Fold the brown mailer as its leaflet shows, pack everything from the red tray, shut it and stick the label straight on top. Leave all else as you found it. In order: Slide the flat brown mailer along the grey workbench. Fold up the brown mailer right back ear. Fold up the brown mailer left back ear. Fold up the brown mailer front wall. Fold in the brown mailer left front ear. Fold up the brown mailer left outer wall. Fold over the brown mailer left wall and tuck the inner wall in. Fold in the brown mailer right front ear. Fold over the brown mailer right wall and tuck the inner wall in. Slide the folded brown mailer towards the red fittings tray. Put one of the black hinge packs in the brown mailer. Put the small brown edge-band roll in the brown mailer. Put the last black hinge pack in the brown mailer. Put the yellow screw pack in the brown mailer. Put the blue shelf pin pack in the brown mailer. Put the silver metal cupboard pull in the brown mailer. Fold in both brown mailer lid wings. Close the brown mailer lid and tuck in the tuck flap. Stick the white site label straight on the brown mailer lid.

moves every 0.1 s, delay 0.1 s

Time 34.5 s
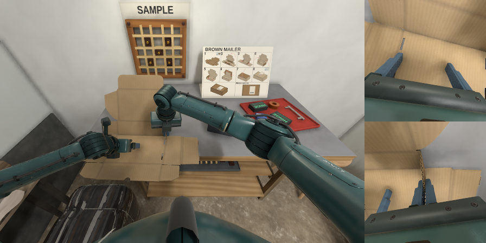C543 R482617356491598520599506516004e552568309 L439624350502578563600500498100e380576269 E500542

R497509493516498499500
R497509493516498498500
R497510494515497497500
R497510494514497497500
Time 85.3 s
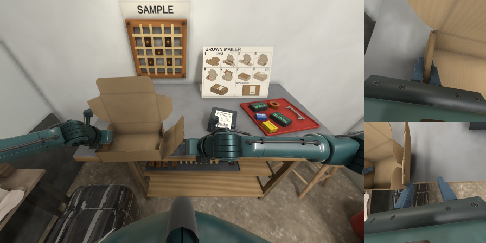C543 R504609333462576553593532520054e600564297 L422622357500580560600499500009e374555270 E500542

R464488502490500500500
R467494502488501498500
R471499502487501497500
R477504501485502497500
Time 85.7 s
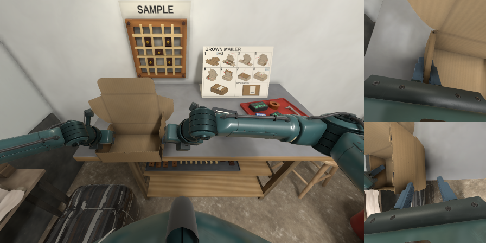C543 R489604334462583540593534515054e585560306 L422622356500580560600500499009e374555270 E500542

R482508500484502497497
R482512499484501497500
R481514499485501498489
R483515499489501498500
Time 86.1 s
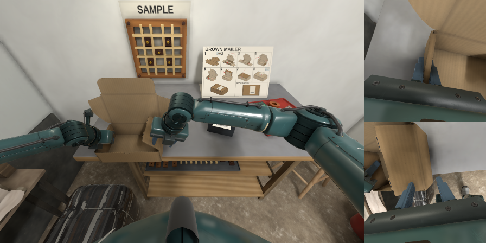C543 R480606334468593520595532506051e572560309 L421622357500580560600501499009e374555270 E500542

R487516500493501496500
R491518500497501491500
R496520500499502486500
R499521500500502485500
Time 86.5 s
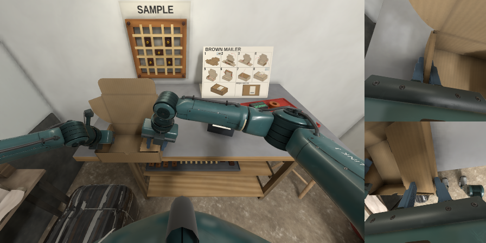C543 R475612334475596508597525501043e561562311 L421622357500580560600501499009e374555270 E500542

R500522500500502486495e473496500
R501521500501501488500
R501519500501501492500
R501518500500501496500
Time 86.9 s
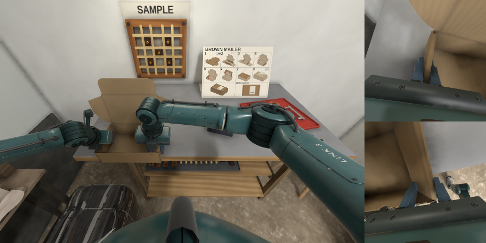C543 R475619334497600509600503499039e549559311 L421621357500579561600501499009e374555270 E500542

R501516500500500499497
R500510500 L501500500500500500500
R500506500
hold
